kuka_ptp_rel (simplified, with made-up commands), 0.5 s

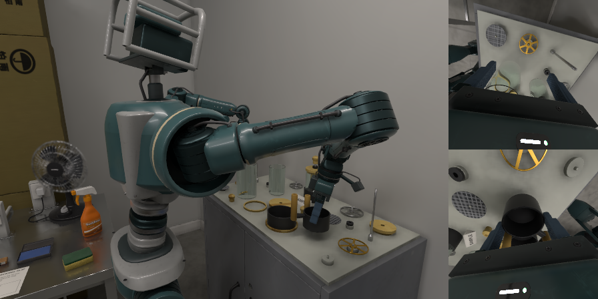R joints 107 36 -126 95 -64 61 102, 462 -161 94, -11 18 -98, -84 -55 0, 79. L joints 116 52 -124 94 -75 77 -54, 488 307 167, 0 0 -100, 100 0 0, 107. Torso joints 483. Base. Camera -146 -695 487, 46 86 -23, 88 -48 -2

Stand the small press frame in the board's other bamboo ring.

R: PTP_REL {A1 12.03, A2 0.96, A3 4.50, A4 -0.33, A5 8.56, A6 12.71, A7 0.16}
R: GRIP(69.5)
L: PTP_REL {A1 0.01, A2 -0.02, A3 0.01, A4 -0.05, A5 0.03, A6 0.03, A7 -0.04}
